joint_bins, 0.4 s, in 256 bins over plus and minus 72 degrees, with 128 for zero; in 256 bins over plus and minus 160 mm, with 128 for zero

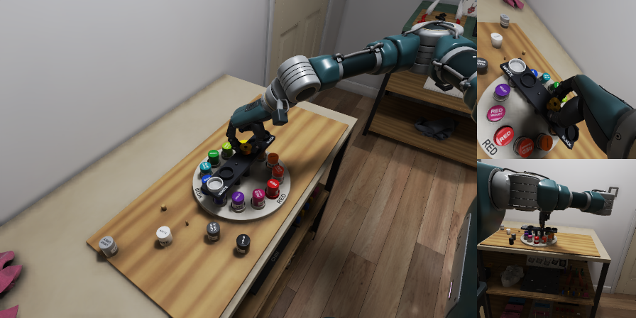R joints 80 61 -87 117 58 -58 44, 528 -150 126, 0 0 -100, 94 34 0, 24, tips 15 26 124, 24 65 125, 6 65 125, -10 43 56, -22 42 51. Torso joints 693. Base. Camera 233 289 609, 42 -57 -71, -82 -58 -1

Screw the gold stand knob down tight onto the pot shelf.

124 108 133 128 108 72 204 21 128 130 128 128 128 128 128 128 128 128 128 128 128 128 128 128 128 128 128
